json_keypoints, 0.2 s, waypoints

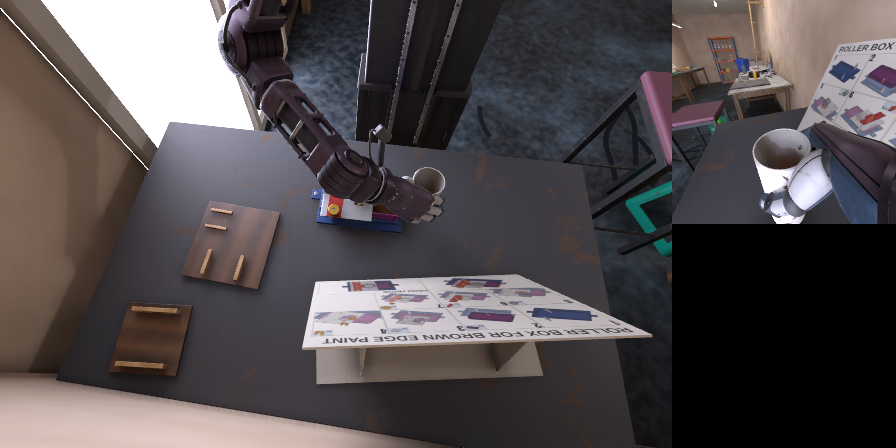R 228 25 128, -58 38 -72, 56 83 -1, 47, tips 13 10 105, 18 68 105, 3 70 106, -11 69 102, -23 65 92. Base. Camera 574 -94 694, -41 -7 -91, -13 99 -1
{"arm": {"points": [297.3, -20.8, 214.2, 209.0, -2.3, 128.4, 246.3, 52.9, 127.8], "thumb": [13.3, 9.8, 104.5], "index": [18.0, 68.0, 105.0], "middle": [3.4, 70.0, 105.5], "ring": [-10.7, 68.8, 102.1], "little": [-22.9, 65.3, 91.8]}, "base": [0.0, 0.0, 0.000]}

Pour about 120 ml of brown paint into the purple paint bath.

{"arm": {"points": [277.2, 17.9, 217.6, 194.9, 47.6, 131.5, 226.0, 88.9, 131.6], "thumb": [12.9, 22.0, 103.4], "index": [17.6, 62.7, 105.3], "middle": [3.1, 64.9, 105.4], "ring": [-10.5, 67.3, 102.0], "little": [-22.9, 65.2, 91.8]}, "base": [0.0, -0.2, 0.000]}
